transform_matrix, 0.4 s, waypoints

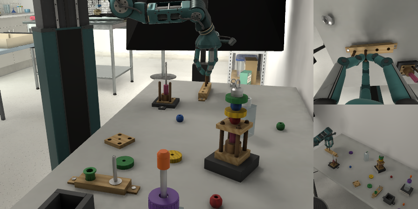R 392 348 86, 0 0 -100, -2 -100 0, 6, tips 0 -11 153, 9 5 154, -11 6 153. Base. Camera 1193 -589 372, -72 61 -33, 65 76 -1
matrix: 1.000 -0.019 -0.003 0.392 -0.019 -1.000 -0.002 0.348 -0.003 0.002 -1.000 0.086; gripper: 0.006; thumb: 0.000 -0.011 0.153; index: 0.009 0.005 0.154; middle: -0.011 0.006 0.153
base: 0.000 0.000 0.000

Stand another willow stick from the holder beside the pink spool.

matrix: 1.000 -0.020 -0.003 0.392 -0.020 -1.000 -0.001 0.348 -0.003 0.001 -1.000 0.137; gripper: 0.000; thumb: 0.000 -0.002 0.147; index: -0.002 -0.001 0.146; middle: 0.000 0.000 0.146
